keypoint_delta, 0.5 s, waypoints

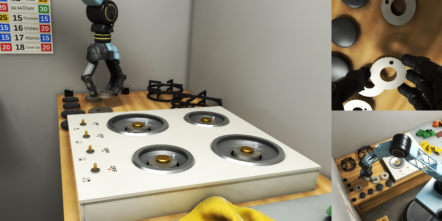R -219 291 1164, 0 100 1, 79 -1 62, 62, tips 0 -41 176, 30 34 177, 0 45 179, -30 33 177. Camera 365, 1 30 95, 100 -4 0

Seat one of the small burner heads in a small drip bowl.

R599468430496499544501500455t500513498i500497499m500483498r500497500
